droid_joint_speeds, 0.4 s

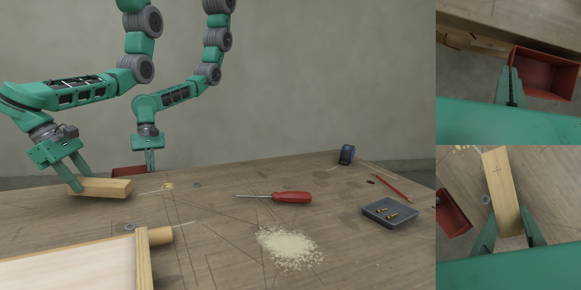R joints 75 -37 45 79 69 -120 111, 185 -485 972, 40 30 -87, 59 -81 0, 43. L joints -85 2 11 67 -5 -77 -95, 143 -266 910, 44 -25 -87, -50 -87 -1, 2. Torso joints 547. Base. Camera 790 -676 1281, -61 72 -34, 75 66 2

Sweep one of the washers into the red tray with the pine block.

[0.01, 0.02, -0.05, -0.02, -0.05, 0.08, -0.08, 0.70, 0.01, 0.01, 0.00, -0.01, 0.00, 0.01, -0.01, 1.00, 0.000, 0.000, 0.000, 0.000]
